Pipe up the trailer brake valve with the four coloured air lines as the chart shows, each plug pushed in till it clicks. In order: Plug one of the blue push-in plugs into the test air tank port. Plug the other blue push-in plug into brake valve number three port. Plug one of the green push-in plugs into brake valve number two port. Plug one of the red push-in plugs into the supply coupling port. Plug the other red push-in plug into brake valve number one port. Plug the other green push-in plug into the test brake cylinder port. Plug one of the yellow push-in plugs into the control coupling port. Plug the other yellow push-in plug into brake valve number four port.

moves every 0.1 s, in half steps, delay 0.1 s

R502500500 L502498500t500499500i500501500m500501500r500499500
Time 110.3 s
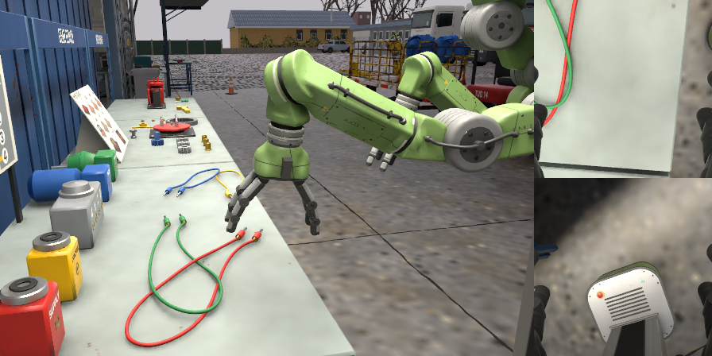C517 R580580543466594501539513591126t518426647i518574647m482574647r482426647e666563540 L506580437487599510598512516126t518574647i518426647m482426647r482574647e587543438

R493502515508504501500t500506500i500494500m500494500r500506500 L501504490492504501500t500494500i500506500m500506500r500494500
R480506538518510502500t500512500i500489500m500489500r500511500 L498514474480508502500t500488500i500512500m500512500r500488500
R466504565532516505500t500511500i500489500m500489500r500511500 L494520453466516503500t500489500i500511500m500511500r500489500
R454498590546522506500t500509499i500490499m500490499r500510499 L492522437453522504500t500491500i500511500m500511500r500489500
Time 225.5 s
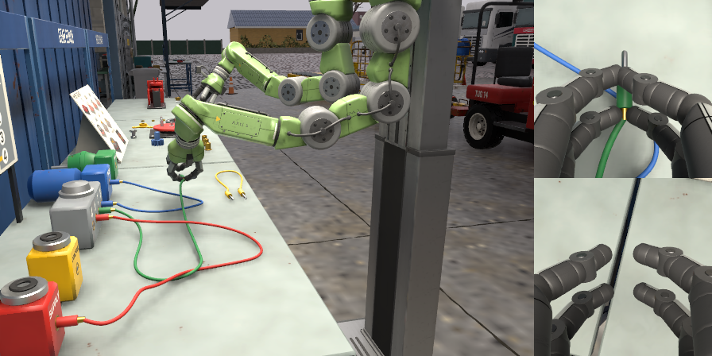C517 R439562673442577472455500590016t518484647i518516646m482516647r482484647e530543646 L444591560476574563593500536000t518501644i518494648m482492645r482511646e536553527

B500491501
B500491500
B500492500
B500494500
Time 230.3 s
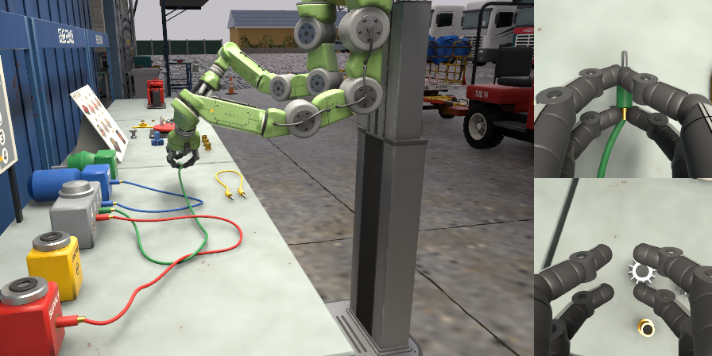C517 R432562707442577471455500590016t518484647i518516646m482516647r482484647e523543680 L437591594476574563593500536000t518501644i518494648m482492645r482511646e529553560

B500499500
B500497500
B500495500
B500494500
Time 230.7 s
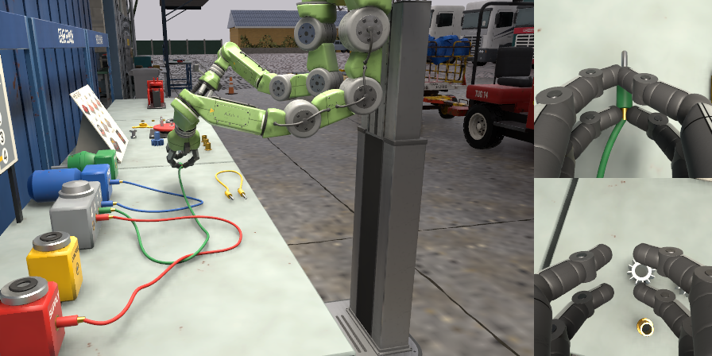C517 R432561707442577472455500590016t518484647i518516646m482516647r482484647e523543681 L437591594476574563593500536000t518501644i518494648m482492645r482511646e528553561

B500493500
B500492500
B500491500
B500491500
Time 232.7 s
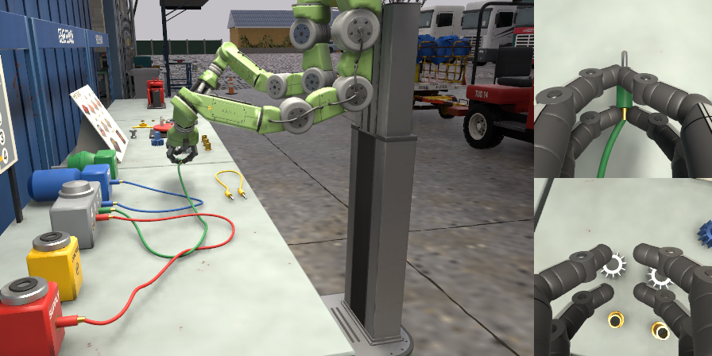C517 R429561721442577472455500590016t518484647i518516646m482516647r482484647e520543695 L434591608476574563593500536000t518501644i518494648m482492645r482511646e525553575

B500493500
B500492500
B500491500
B500490500
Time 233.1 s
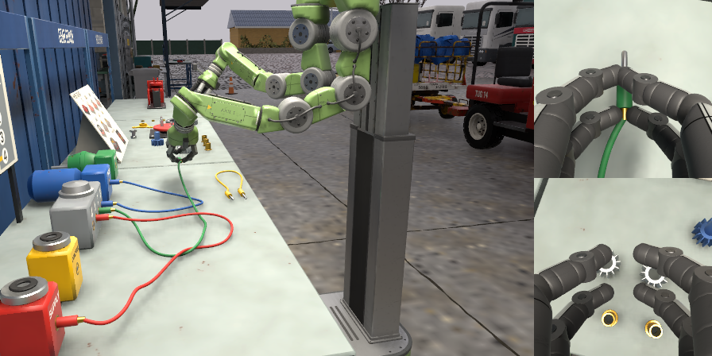C517 R428562725442577471455500590016t518484647i518516646m482516647r482484647e519543698 L433591612476574563593500536000t518501644i518494648m482492645r482511646e525553579

B500490500
B500490500
B500490500
B500490500
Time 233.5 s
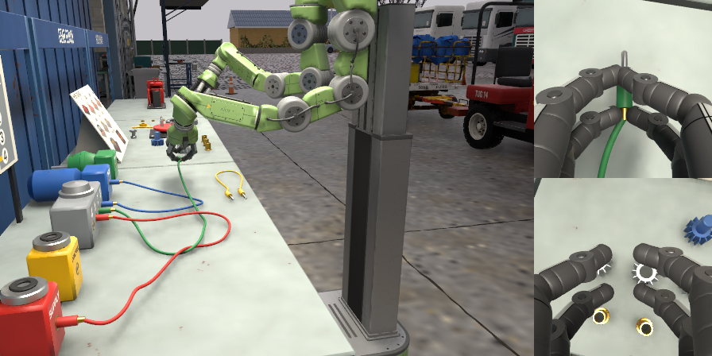C517 R427562729442577471455500590016t518484647i518516646m482516647r482484647e518543703 L432591616476574563593500536000t518501644i518494648m482492645r482511646e524553583

B500491500
B500492500
B500493500
B500495500
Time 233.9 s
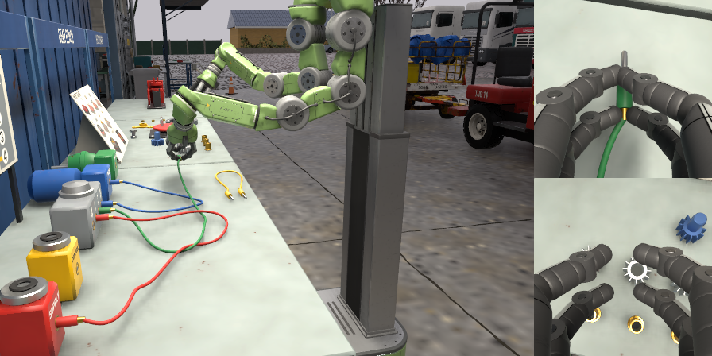C517 R426562733443577471455500590016t518484647i518516646m482516647r482484647e518543706 L431591620476574563593500536000t518501644i518494648m482492645r482511646e523553587

B500496500
hold
hold
B500498500
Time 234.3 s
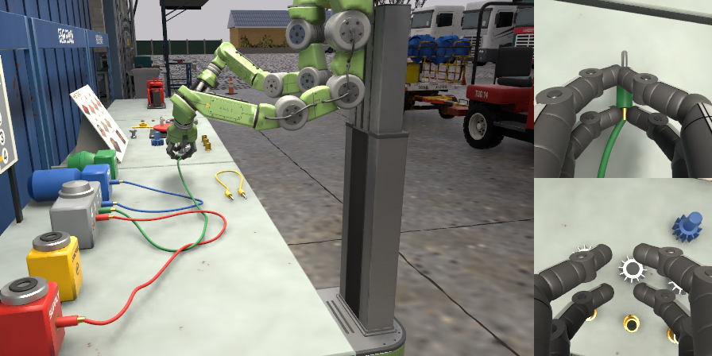C517 R426562734443577471455500590016t518484647i518516646m482516647r482484647e517543707 L431591622476574563593500536000t518501644i518494648m482492645r482511646e523553588

B500494500
B500490500
B500487500
B499486500
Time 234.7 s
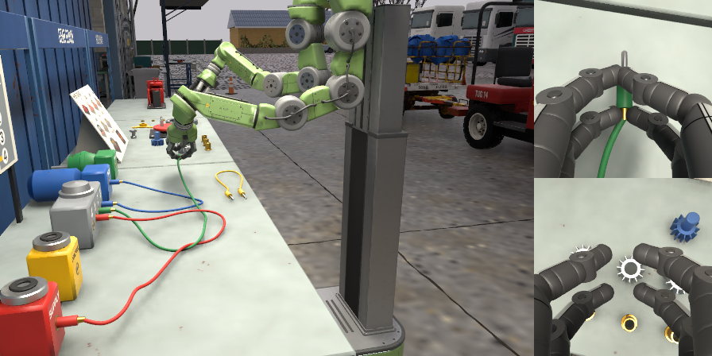C517 R425561736442577472455500590016t518484647i518516646m482516647r482484647e517543711 L431591624476574563593500536000t518501644i518494648m482492645r482511646e522553591

B499485499
B500486499
B500489500
B500493501
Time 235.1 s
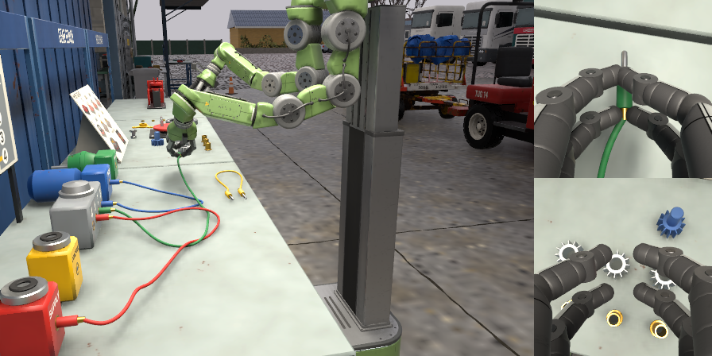C517 R424562744442577471456500590016t518484647i518516646m482516647r482484647e516543717 L429590631476574562593500536000t518501644i518494648m482492645r482511646e521553597

B500496500
hold
hold
hold
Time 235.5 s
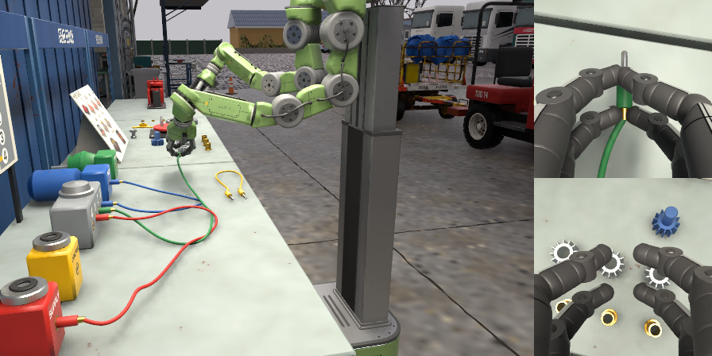C517 R424562745442577472456500590016t518484647i518516646m482516647r482484647e515543718 L429591632476574563593500536000t518501644i518494648m482492645r482511646e521553598

hold
hold
hold
hold
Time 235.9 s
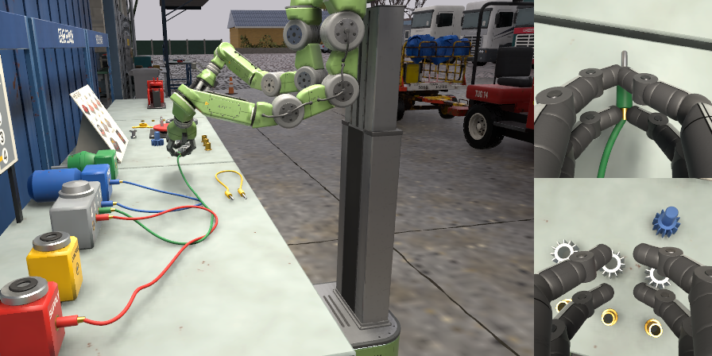C517 R424562745442577472456500590016t518484647i518516646m482516647r482484647e515543718 L429591632476574563593500536000t518501644i518494648m482492645r482511646e521553598

hold
L499498496500490500500
L493496494500480500500
L487494493502468502500
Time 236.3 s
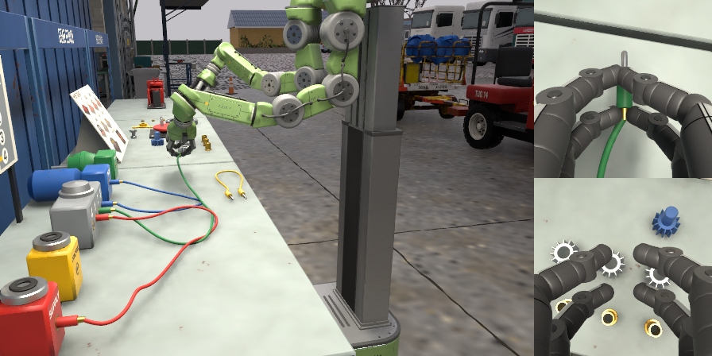C517 R424562745442577472456500590016t518484647i518516646m482516647r482484647e515543718 L428591632473574561591500540000t518501644i518494648m482492645r482511646e522554599

L483494492502458502500
L481494492500456502500
L481494492500454502500
L481494492502454502500
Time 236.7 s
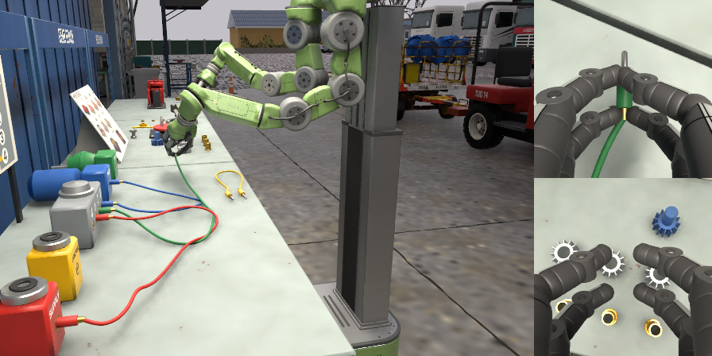C517 R424562745442577472456500590016t518484647i518516646m482516647r482484647e515543718 L423589630455574550575501566000t518501644i518494648m482492645r482511646e528557601

L479494492502454502500
L479494492500454502500
L481494492500454500500
L481494494502456502500
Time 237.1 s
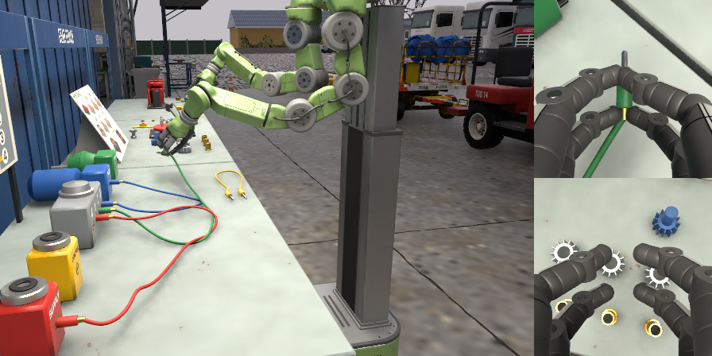C517 R424562745442577472456500590016t518484647i518516646m482516647r482484647e515543718 L418589628440573532548501588000t518501644i518494648m482492645r482511646e531557603

L479494493502456502500
L479496493500454502500
L475496493500454502500
L467506491500454500500
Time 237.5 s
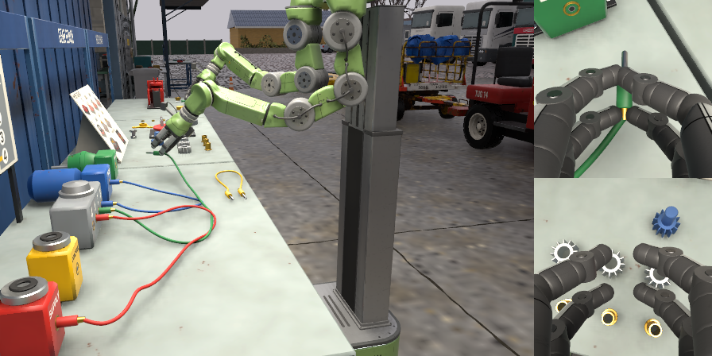C517 R424562745442577472456500590016t518484647i518516646m482516647r482484647e515543718 L413588626432573511516500599000t518501644i518494648m482492645r482511646e530556607

L456514487500456500500
L450522487500464502500
L452526488500474502500
L463522490500484500500
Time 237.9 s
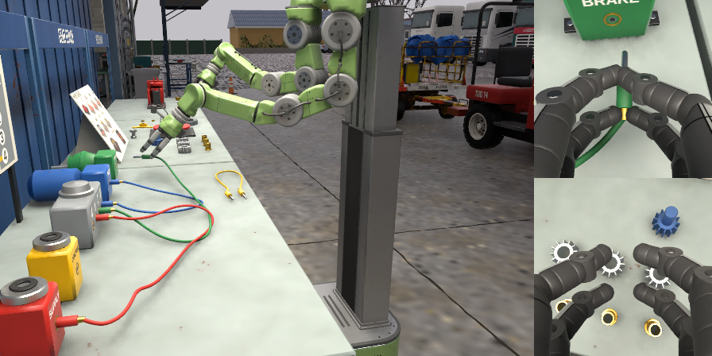C517 R424562745442577472456500590016t518484647i518516646m482516647r482484647e515543718 L402592623431572490486500599000t518501644i518494648m482492645r482511646e519553611

L475516493500490500500
L489510494
hold
hold
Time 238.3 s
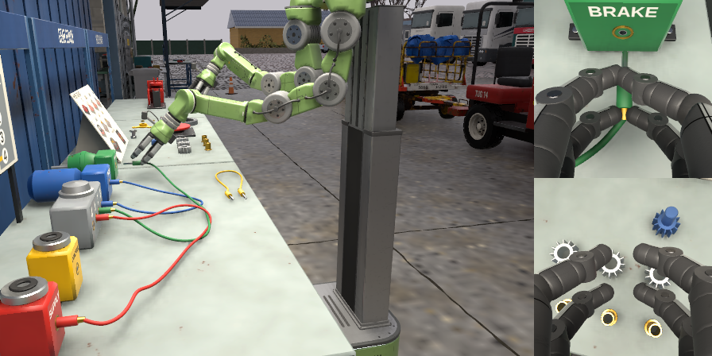C517 R424562745442577472456500590016t518484647i518516646m482516647r482484647e516543718 L397595621432572486480500598000t518501644i518494648m482492645r482511646e515552612

L502498498
hold
hold
hold
hold
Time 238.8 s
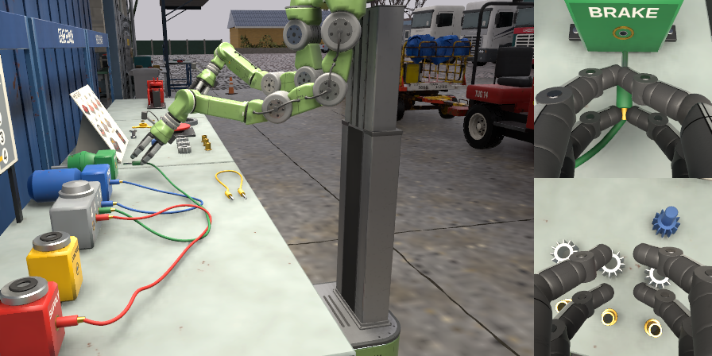C517 R424562745442577472456500590016t518484647i518516646m482516647r482484647e515543718 L397595621432572486480500598000t518501644i518494648m482492645r482511646e515552612

hold
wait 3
L497500497
L489500496
L485500495500498500500
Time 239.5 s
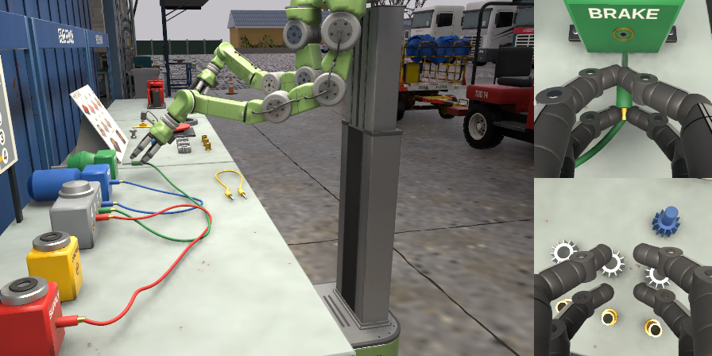C517 R424562745442577472456500590016t518484647i518516646m482516647r482484647e515543718 L396595621432572486480501598000t518501644i518494648m482492645r482511646e514552612

L483498494
L483498494
L482496496
L486498497
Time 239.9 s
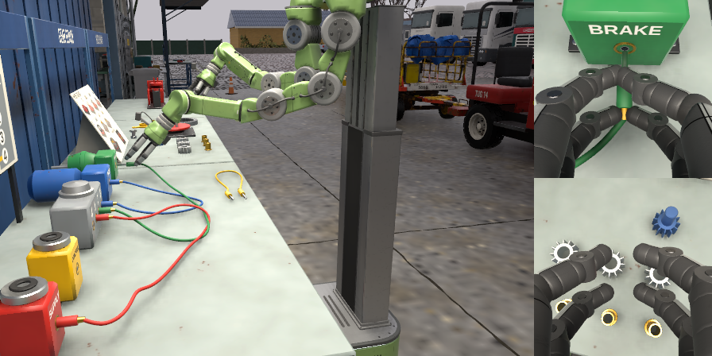C517 R424562745442577472456500590016t518484647i518516646m482516647r482484647e515543718 L391595620433572485479501598000t518501644i518494648m482492645r482511646e509549613

L491498496
hold
hold
hold
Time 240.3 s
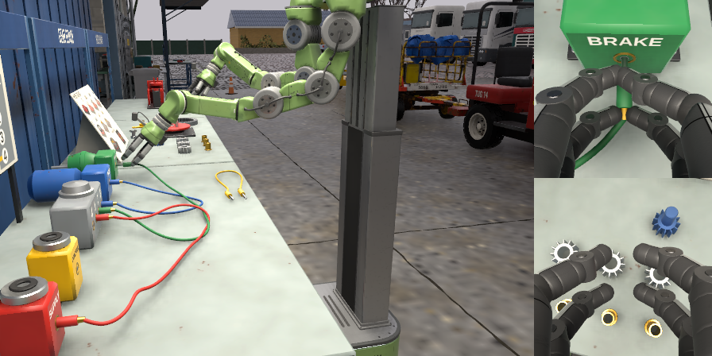C517 R424562745442577472456500590016t518484647i518516646m482516647r482484647e516543718 L390595620432572485479501598000t518501644i518494648m482492645r482511646e508549613

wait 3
L502498500500500502500
L500498500498500510500
L498498498496500520500
L497498497497500526500
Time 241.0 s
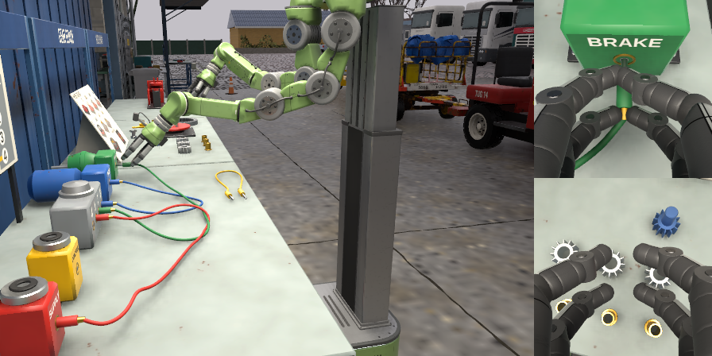C517 R424562745442577472456500590016t518484647i518516646m482516647r482484647e516543718 L389596619428567484479501598000t518501644i518494648m482492645r482511646e510551612

L495496497496500530500
L493494496493500531500
L492498498494500529500
L488498498496500520500
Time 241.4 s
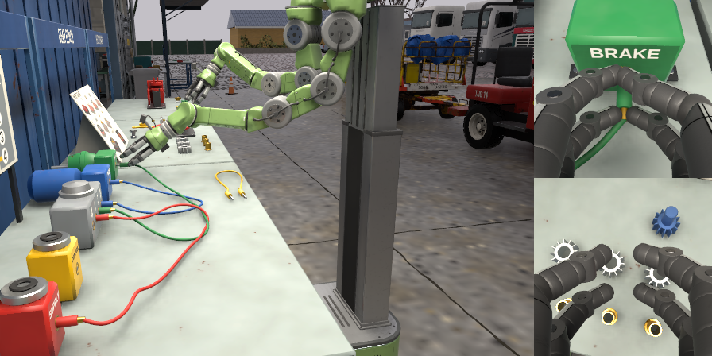C517 R424562745442577472456500590016t518484647i518516646m482516647r482484647e515543718 L388595619416551482479501598000t518501644i518494648m482492645r482511646e516558612

L479496493
L469494491
L465496491
L475496493
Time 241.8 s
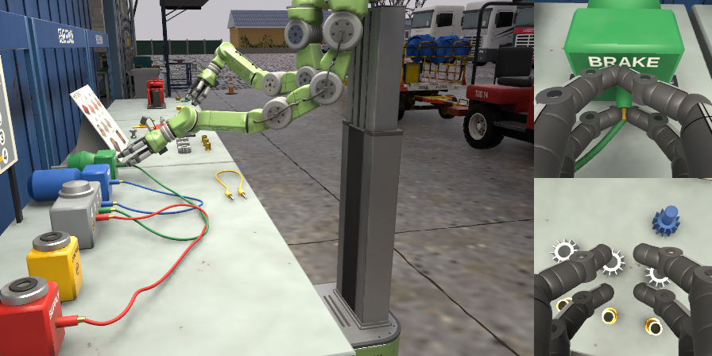C517 R424561745442577472456500590016t518484647i518516646m482516647r482484647e515543718 L385595619415548481479501598000t518501644i518494648m482492645r482510645e513557613

L483496494r500447447
L493496496
L502496498
L504498499501500504500
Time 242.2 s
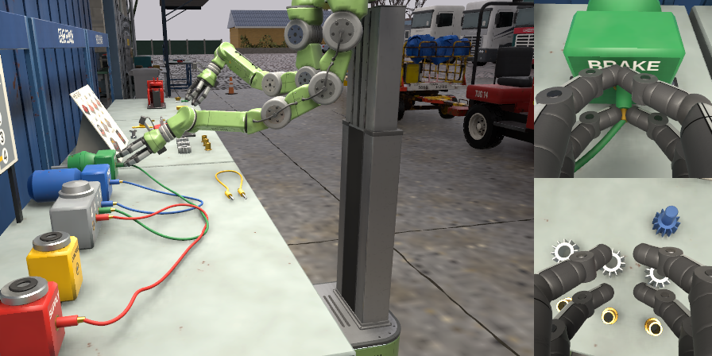C517 R424562745442577472456500590016t518484647i518516646m482516647r482484647e515543718 L385595619414548481479501598000t518501644i518494648m482492645r482510645e514557612

hold
hold
L502496498
Lt500463467i500557436m500552447r500447448
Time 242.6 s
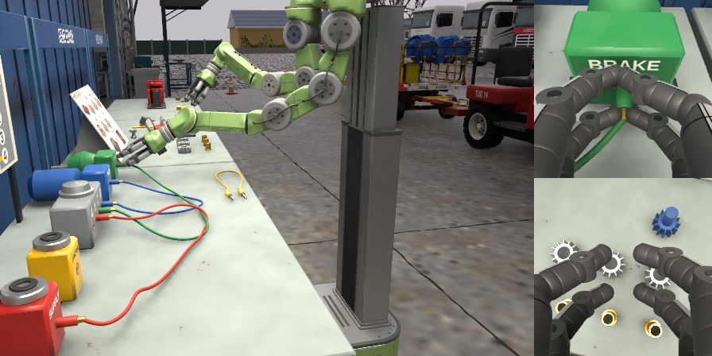C517 R424562745442577472456500590016t518484647i518516646m482516647r482484647e515543718 L386595619414547482479501598000t518501644i518494648m482492645r482510645e515558612

Lt500472479i500549456m500544464r500455465
Lt500494495i500520486m500519490r500480490
Lt500512501i500494497m500495500r500503500
Lt500512502i500489499m500491501r500506501
Lt500510502m500491501r500507501
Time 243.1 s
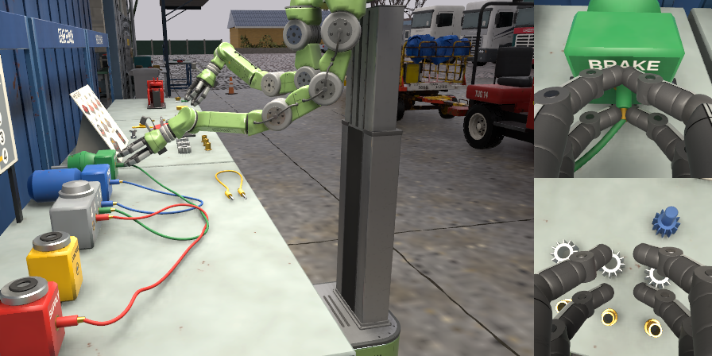C517 R424562745442577472456500590016t518484647i518516646m482516647r482484647e516543718 L386595619414547482480500598000t518508645i518493645m482490646r482511645e515558612

hold
Lm500499500r500502500
Li500499500
Lm500501500r500499500
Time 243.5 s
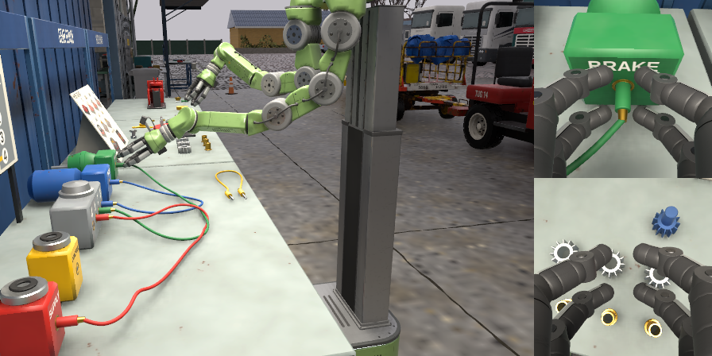C517 R424562745442577472456500590016t518484647i518516646m482516647r482484647e516543718 L386595619414547482479500598016t518516647i518484647m482483646r482517646e515558612

L504494499
L514476501501500494500
L528452504502500488500
L556434508504500482500
L581426505505500477500
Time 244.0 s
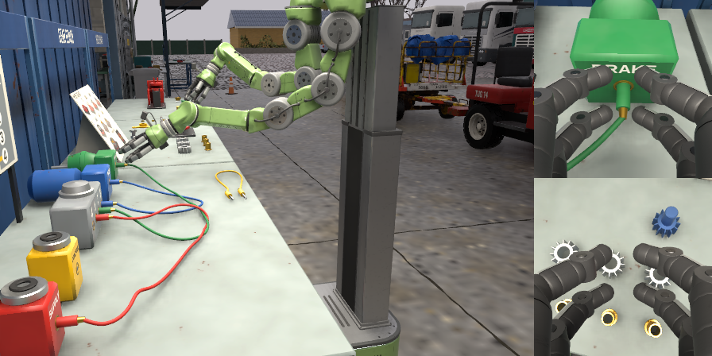C517 R424562745443577471456500590016t518484647i518516646m482516647r482484647e516543718 L390588619417552482479500598016t518516647i518484647m482484647r482516646e519556612

L591438474505502477500
L588454441504504482500
L579470415502504488500
L571480398502506492500
